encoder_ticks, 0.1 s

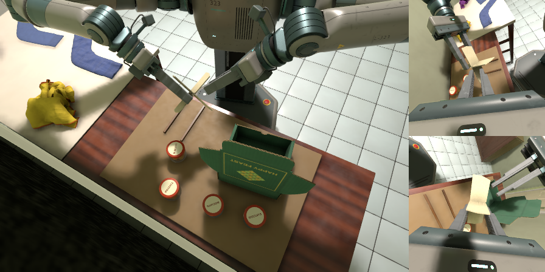R joints 112 55 -92 131 -68 49 -63, 475 -79 196, 15 69 -71, 62 50 61, 47. L joints 126 43 -104 126 127 -39 137, 459 -1 235, 4 -72 -69, -89 29 -35, 18. Torso joints 528. Camera 864 107 746, -44 -17 -88, -22 97 -7
3328,2678,1001,3533,1276,2610,1332,47,3479,2537,866,3477,3493,1601,3611,18,528

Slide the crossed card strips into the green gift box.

3297,2680,1038,3536,1261,2624,1084,41,3472,2522,875,3497,3457,1617,3522,18,528
